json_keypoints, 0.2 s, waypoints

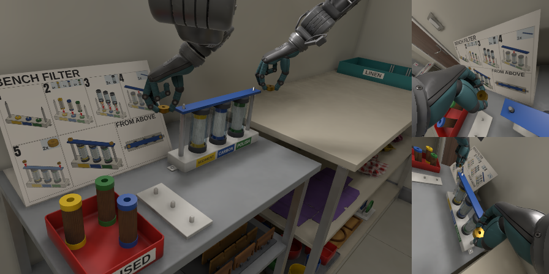R 192 -209 218, 1 -1 -100, 75 66 0, 22, tips 15 29 124, 24 66 125, 6 65 124, -10 42 56. L 257 163 202, 0 -1 -100, -65 -76 1, 22, tips 16 -29 124, 24 -66 126, 6 -66 125, -10 -43 56. Base. Camera -324 630 487, 61 -66 -44, -70 -71 9
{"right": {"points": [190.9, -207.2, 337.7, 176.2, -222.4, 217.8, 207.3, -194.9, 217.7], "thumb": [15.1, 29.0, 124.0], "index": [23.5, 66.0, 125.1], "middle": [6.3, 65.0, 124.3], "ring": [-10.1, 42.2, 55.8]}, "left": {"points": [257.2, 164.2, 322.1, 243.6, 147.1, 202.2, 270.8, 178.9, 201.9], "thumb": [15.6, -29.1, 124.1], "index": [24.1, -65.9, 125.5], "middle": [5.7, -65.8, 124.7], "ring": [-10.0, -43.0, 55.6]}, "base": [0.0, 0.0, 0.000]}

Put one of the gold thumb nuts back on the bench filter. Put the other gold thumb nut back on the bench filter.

{"right": {"points": [228.5, -212.5, 349.7, 219.8, -223.8, 229.9, 236.5, -203.1, 229.6], "thumb": [16.2, 42.3, 120.5], "index": [22.3, 58.7, 122.8], "middle": [6.1, 59.6, 122.3], "ring": [-10.1, 42.2, 55.7]}, "left": {"points": [258.4, 145.1, 345.1, 250.9, 133.3, 225.1, 265.3, 156.3, 225.0], "thumb": [16.8, -43.6, 120.2], "index": [22.8, -57.0, 123.2], "middle": [5.6, -59.8, 122.7], "ring": [-10.0, -42.2, 56.3]}}
